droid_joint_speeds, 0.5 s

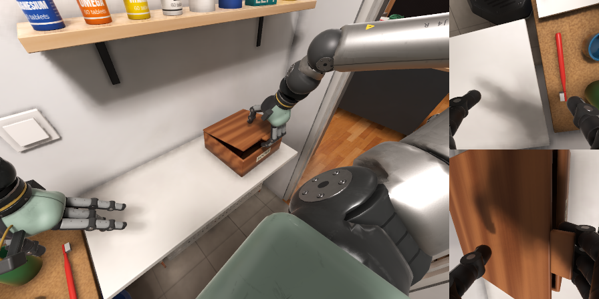R joints 38 129 -40 133 -49 12 -57, 372 -505 979, 41 -3 -91, -91 6 -42, 76, tips 0 -47 145, 23 46 147, 0 46 146, -23 46 146. L joints 129 21 -112 115 -65 30 71, 442 52 972, -1 -4 -100, 39 92 -5, 100, tips 0 60 145, 23 -103 129, 0 -58 147, -23 -102 129. Torso joints 635. Base. Camera 110 -61 1366, 50 -52 -69, -72 -70 0

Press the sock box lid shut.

[0.00, -0.04, -0.14, 0.02, 0.06, -0.11, -0.04, 0.29, 0.000, -0.008, 0.000, 0.000, 0.007, 0.000, 0.000, 0.007, 0.000, 0.000, 0.005, 0.000, 0.00, 0.00, 0.00, 0.00, 0.00, 0.00, 0.00, 0.20, 0.000, 0.000, 0.000, 0.000, 0.000, 0.000, 0.000, 0.000, 0.000, 0.000, 0.000, 0.000, 0.000, 0.000, 0.000, 0.000]
